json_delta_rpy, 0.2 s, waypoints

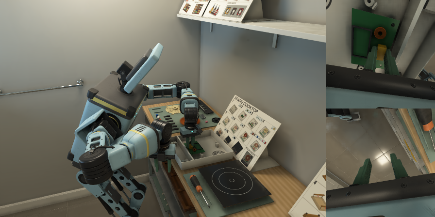R 351 -306 152, 0 1 -100, 100 4 0, 44. L 451 45 54, -1 -1 -100, -90 -43 1, 17. Base. Camera 521 -1174 855, -16 89 -42, 99 16 -4

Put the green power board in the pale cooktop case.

{"right": {"position": {"x": 0.2, "y": 0.1, "z": 0.1}, "rotation": {"roll": -0.1, "pitch": -0.3, "yaw": 0.1}}, "left": {"position": {"x": -0.8, "y": 0.6, "z": -12.6}, "rotation": {"roll": -0.6, "pitch": -0.1, "yaw": 0.0}, "grip": 0.00}, "base": {"forward": 0.2, "left": 0.1, "turn_left": 0.0}}
